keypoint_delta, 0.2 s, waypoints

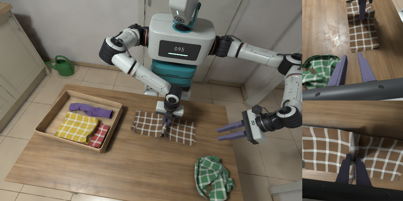R 126 754 402, 0 100 0, 98 0 -20, 13. L 357 640 293, -56 82 10, 17 0 98, 30. Base. Camera 800, 5 80 59, 100 -6 0

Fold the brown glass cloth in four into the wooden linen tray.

R500454499508500501492500503 L500500500502501501502502501 B500500500
